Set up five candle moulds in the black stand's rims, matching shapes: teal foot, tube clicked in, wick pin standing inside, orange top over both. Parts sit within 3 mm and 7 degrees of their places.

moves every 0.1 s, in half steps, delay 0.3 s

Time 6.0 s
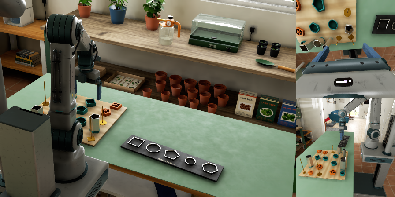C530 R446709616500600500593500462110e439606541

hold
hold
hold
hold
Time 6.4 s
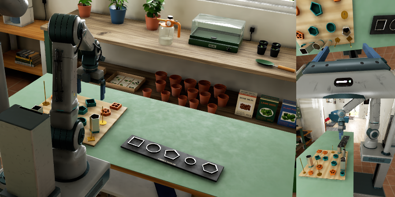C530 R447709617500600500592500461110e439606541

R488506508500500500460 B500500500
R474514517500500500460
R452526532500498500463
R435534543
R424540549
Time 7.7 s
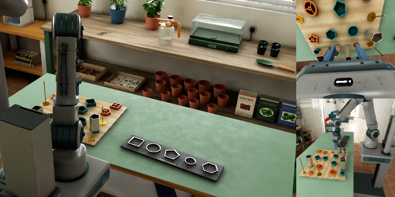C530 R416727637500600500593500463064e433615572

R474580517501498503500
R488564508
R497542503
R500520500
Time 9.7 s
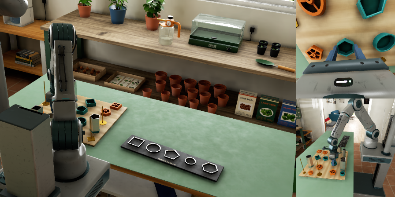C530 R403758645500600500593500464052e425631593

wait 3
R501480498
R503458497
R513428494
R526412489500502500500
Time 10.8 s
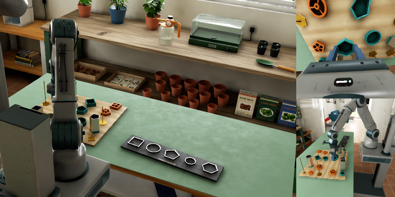C530 R409740643500600501593500462052e429621582

R604476451498510499500
R606486450500510500500
R606494450500510500500
R607500449501510498500
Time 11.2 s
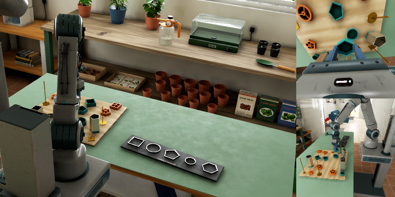C530 R428731634500600500590500456052e438614569

R607504449498510499500
R607504449498512499500
R606504450498512499500
R606504450501510498500
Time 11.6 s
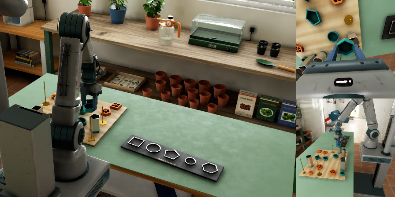C530 R450731624500600501586501450052e444611561

R607506449500510500500
R609504449500510500500
R607504449498510499500
R606504450499512497500
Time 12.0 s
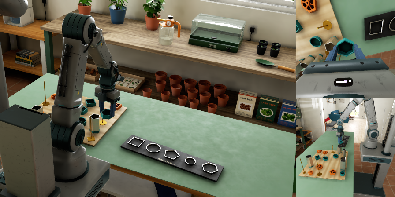C530 R472732613500600500582501443052e449610556

R606506450501512498500
R608506451500510500500
R606504450500510500500
R606504450498510499500
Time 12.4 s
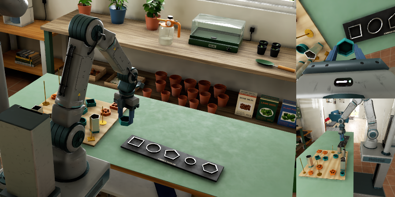C530 R494733603500600500578500437052e456611555

R606504450501512498500
R607506449500512500500
R607506449500510500500
R607506449498510499500
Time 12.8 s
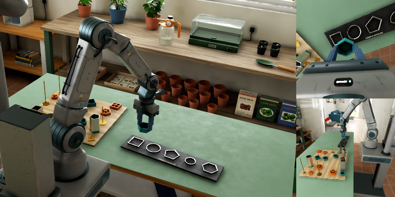C530 R516734593500600500573500431052e466613556

R606504450499510497500
R608504451501510498500
R606504450500510500500
R609506449500512500500
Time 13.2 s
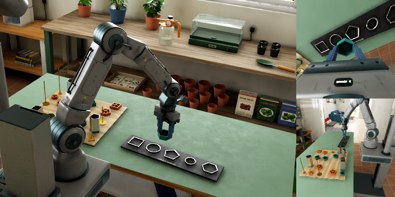C530 R538735583500600500567500426052e477618556

R607508449501512498500
R605512450501510498500
R601524453501510498500
R593540458498510499500
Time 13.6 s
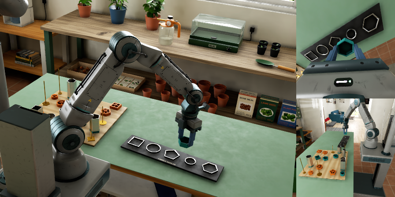C530 R560736572499600500561500421052e491626555

R572558467
R548566478501504498500
R524560488
R508546497
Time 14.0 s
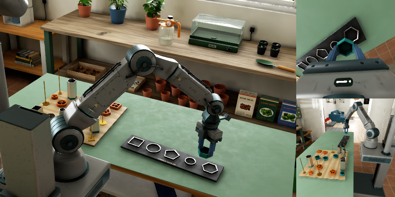C530 R579743564499600499557500418052e505638554

R502524501
hold
hold
hold
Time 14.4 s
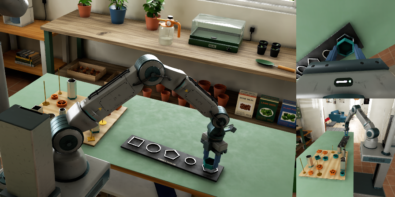C530 R582753562500600500556500417052e510644554

R498500499
hold
R502504501498500499500
R504508502
R504510502498502499500
R503510499
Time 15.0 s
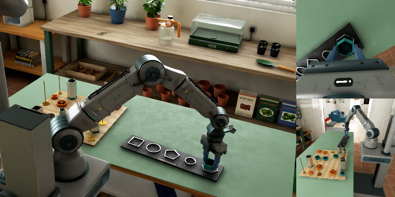C530 R582754562500600500556500417052e510644554

R500510500
R500512500
R500510500
R500510500
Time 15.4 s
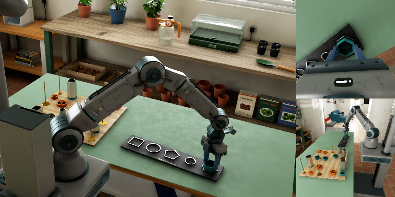C530 R583756562501600499555499416052e511646554

hold
hold
R500502500498500499510
R500500500
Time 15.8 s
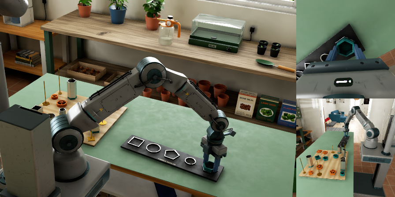C530 R583757562501600499555499416052e512647555

hold
hold
hold
hold
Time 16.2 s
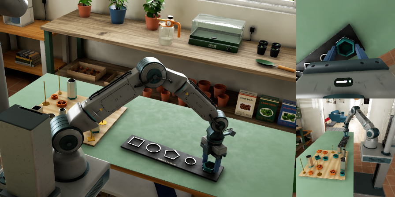C530 R583757562501600498555498416062e512647555

R497480501
R495460502
R482440508
R462436513
R435440523502502501500
R412454531503504499500
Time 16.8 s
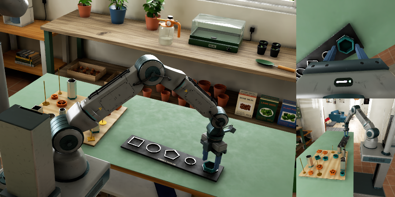C530 R581751563501600499555498416062e508642555

R396468538503504499500
R391478540501504498489
R389482539501504498500
R389484539501504498500
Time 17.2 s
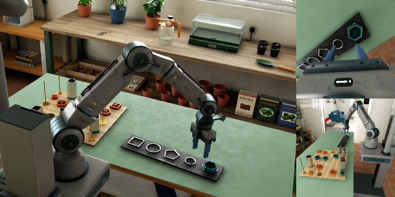C530 R565741569502600500553499415062e495629556

R389484539503504499500
R389484539503504499500
R390484537503504499500
R390484537501504498500
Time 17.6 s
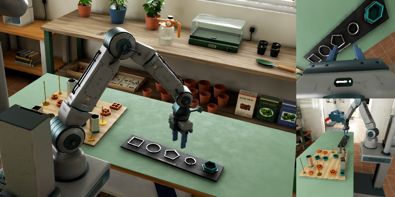C530 R542737577504600501551499414051e479619556

R390484537501504498500
R389484539501504498500
R390484537503504499500
R390484537503504499500
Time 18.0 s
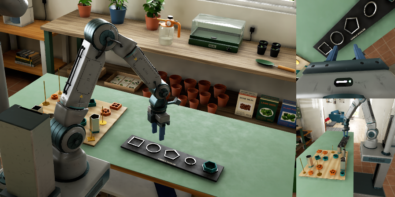C530 R520734585506600502548499412051e463612553

R390484537503504499500
R390484537501504498500
R390484537501504498500
R390482537
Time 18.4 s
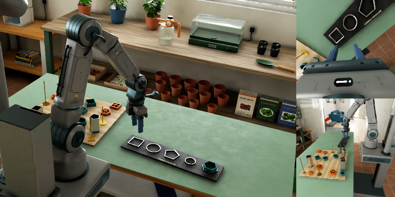C530 R497731592508600503545499411051e450608548

R390482537503504499500
R390484537503504499500
R389486535501504498500
R390484537501504498500
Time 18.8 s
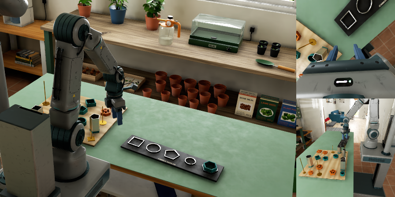C530 R474727600510599504543499410051e443606542

R390484537503504499500
R388484537503504499500
R389484535503504499500
R391484535501504498500
